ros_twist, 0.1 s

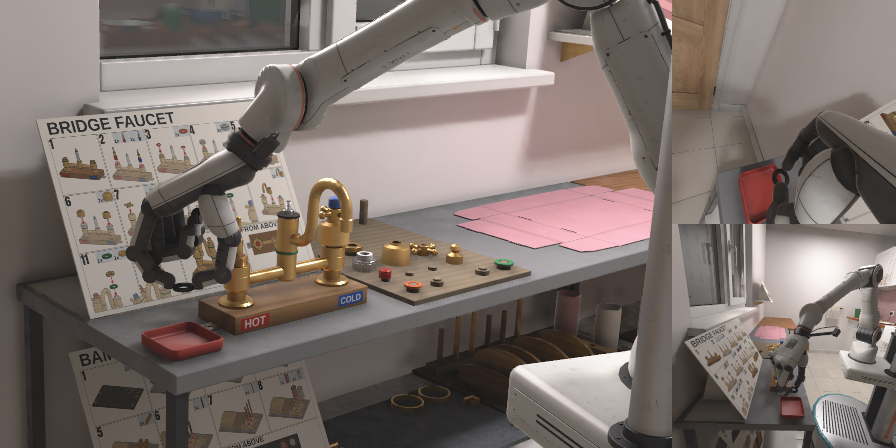R 440 535 82, -9 3 -100, 45 89 -1, 10, tips 24 43 155, 25 85 157, 9 63 94, -14 59 84, -31 58 76. Base. Camera -927 921 559, 88 -39 -26, -39 -92 4

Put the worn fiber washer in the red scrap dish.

twist: {linear: {x: -0.036, y: 0.022, z: -0.054}, angular: {x: 0.00, y: 0.00, z: 0.00}}
gripper: {position: 0.000}
thumb: {thumb_x: 0.000, thumb_y: 0.000, thumb_z: 0.000}
index: {index_x: 0.000, index_y: 0.000, index_z: 0.000}
middle: {middle_x: 0.000, middle_y: 0.000, middle_z: 0.000}
ring: {ring_x: 0.000, ring_y: 0.000, ring_z: 0.000}
little: {little_x: 0.000, little_y: 0.000, little_z: 0.000}
cmd_vel: {linear: {x: 0.000, y: 0.000}, angular: {z: 0.00}}
